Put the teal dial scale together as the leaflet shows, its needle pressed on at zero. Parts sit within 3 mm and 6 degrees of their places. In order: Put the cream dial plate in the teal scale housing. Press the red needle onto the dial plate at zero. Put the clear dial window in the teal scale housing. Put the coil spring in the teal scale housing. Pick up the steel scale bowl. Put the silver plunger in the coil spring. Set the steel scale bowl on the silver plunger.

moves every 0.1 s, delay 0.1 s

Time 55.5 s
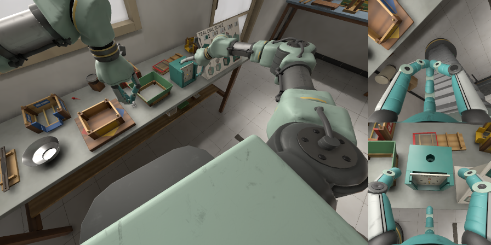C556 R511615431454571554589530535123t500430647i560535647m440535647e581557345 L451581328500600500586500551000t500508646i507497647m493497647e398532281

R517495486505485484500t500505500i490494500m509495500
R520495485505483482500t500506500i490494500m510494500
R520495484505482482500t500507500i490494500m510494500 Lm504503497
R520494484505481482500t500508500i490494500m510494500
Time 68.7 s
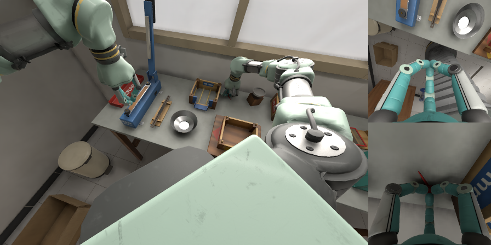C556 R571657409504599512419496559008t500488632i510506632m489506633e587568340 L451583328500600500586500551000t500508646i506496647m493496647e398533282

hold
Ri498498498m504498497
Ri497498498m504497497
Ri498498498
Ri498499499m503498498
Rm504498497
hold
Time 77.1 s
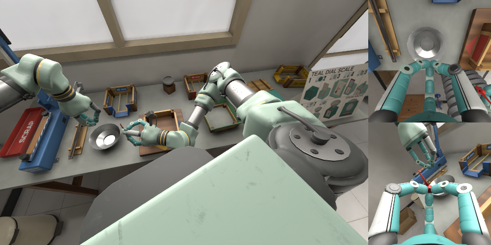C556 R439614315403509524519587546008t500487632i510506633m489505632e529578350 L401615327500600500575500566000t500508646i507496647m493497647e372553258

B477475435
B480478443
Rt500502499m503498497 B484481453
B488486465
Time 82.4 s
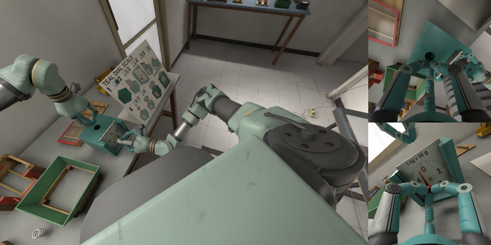C556 R423641318403509524519586547008t500488632i511506633m489506632e524595340 L399615326500600500575500566000t500508646i506496647m493496647e374553260

Lm504502497
hold
L502499499
hold
hold
L501498499
hold
hold
Li496503498m505503498
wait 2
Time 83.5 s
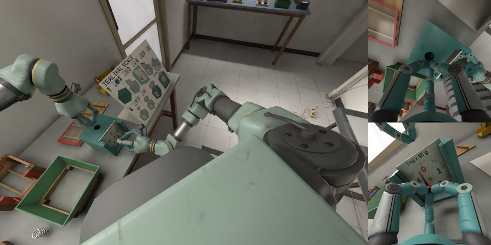C556 R423641318403509524519586547008t500488632i511506633m489506632e524595340 L400615326500600500575500566000t500508646i507496647m493496647e374553260

R499499500502501500500 L501504499
R496499501504501499500 L501509499500500501500
R492499502506502499500 L500516499
R489499504506502499500 L500520500
R489499504505502499500 L500520500
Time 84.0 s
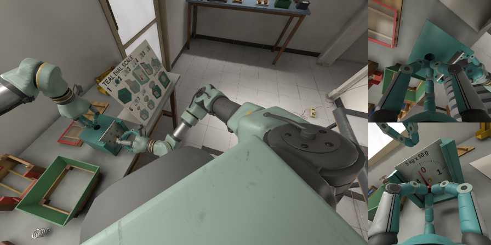C556 R421641319404508525520584550008t500488632i511506633m489506632e523595340 L399618326500600500575500566000t500508646i507496647m493496647e375554260

R491499503 L500518499
L500514499501500500500
R498498500501500500500i497500498m503498498 L501513499
L501510499
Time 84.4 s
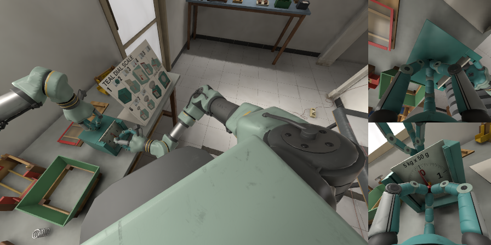C556 R419641320404508527522582552008t500488632i511506633m489506632e520595339 L399623326500600500575500566000t500508646i506497646m493497647e375558260

L500509499t500491496i490506494m512506493
R500500500 Lt500479487i475515479m526515478
Lt500469477i464521462m537521462
Lt500468475i463521460m538521459
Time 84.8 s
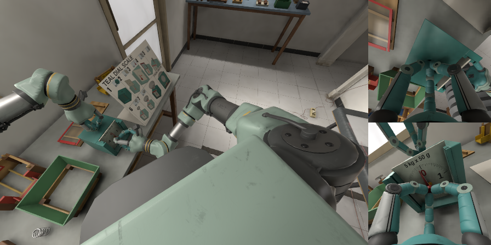C556 R418641320404508527521582553008t500488632i511506632m489506632e519595340 L399624327500600501575500566000t500507646i504498645m494498646e374559261

Lm538521460
Li464521461
hold
hold
Li463522461m539521460
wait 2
R500499500500500501500
R499499501500499502500
R498499501500499504500
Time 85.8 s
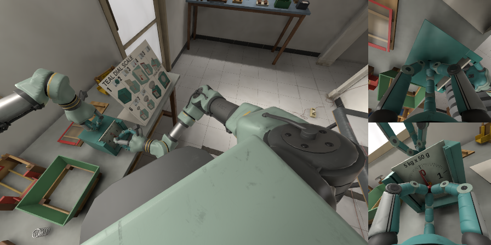C556 R418641320404507527521582553008t500488632i511506632m489506632e520595340 L399625327499600501575500566000t500506646i504498645m494499646e375559261

R497500502501498505500
R496500501501498505500
R495500502501499504500
R495499501
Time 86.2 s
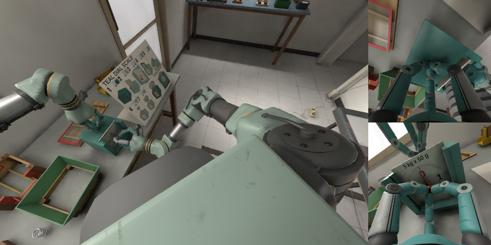C556 R417641321403502525516583554008t500488632i511506632m489506632e519596339 L399625327499600501575500566000t500506646i504498645m494499646e375559261

R495499501
hold
hold
hold
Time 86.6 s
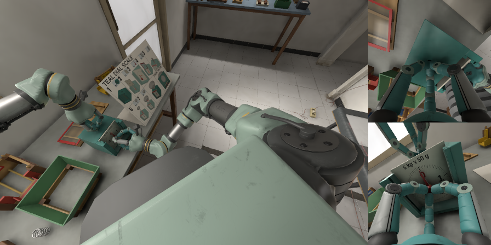C556 R416641321403501525515583554008t500488632i510506632m489506632e519597338 L399625327499600501575500566000t500506646i504498645m494499646e375559261

hold
hold
hold
hold
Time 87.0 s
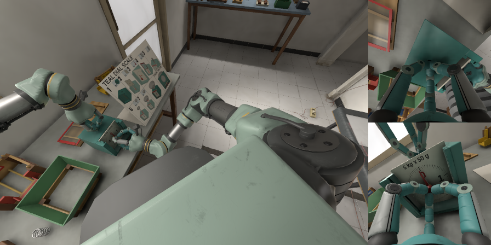C556 R416641321403501525515583554009t500488632i510506632m489506632e518597338 L399625327499600501575500566000t500506646i504498645m494499646e375559261

hold
R499499500499500500500
Re496497500
R497499501
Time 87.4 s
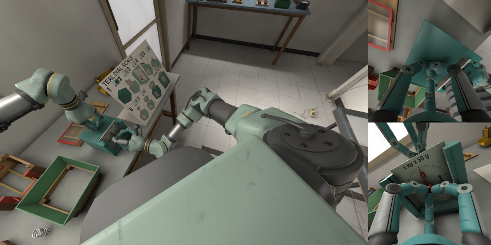C556 R416641321403501525515583554008t500488632i510507632m489505632e518597338 L399625327499600501575500566000t500506646i504498645m494499646e375559261

R496499501499500500500i498498498
R494499502
R493499502i497497498
R492499503
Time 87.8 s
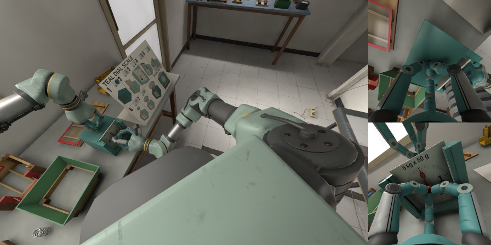C556 R415641322403501525515584553009t500487632i510506632m489505632e517597338 L399625327499600501575500566000t500506646i504498646m494499646e374559261

R492499502
Rt500503499m504498498
hold
hold
